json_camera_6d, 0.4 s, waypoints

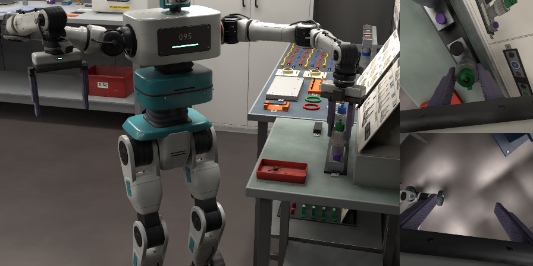R -398 -73 1612, 1 93 37, -89 17 -42, 128. L 444 4 1777, 1 93 37, 82 21 -54, 46. Base. Camera 771, -1 -93 -37
{"right": {"position": [-0.398, -0.073, 1.612], "rotation": [0.450, 0.328, -0.831, -0.893, 0.172, -0.416], "gripper": 0.128}, "left": {"position": [0.444, 0.004, 1.777], "rotation": [0.577, -0.305, 0.758, 0.817, 0.208, -0.538], "gripper": 0.046}, "base": [0.000, 0.000, 0.000]}

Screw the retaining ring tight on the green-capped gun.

{"right": {"position": [-0.398, -0.072, 1.611], "rotation": [0.450, 0.327, -0.831, -0.893, 0.172, -0.416], "gripper": 0.128}, "left": {"position": [0.445, 0.004, 1.777], "rotation": [0.998, -0.027, 0.049, 0.055, 0.368, -0.928], "gripper": 0.036}, "base": [0.000, 0.000, 0.000]}
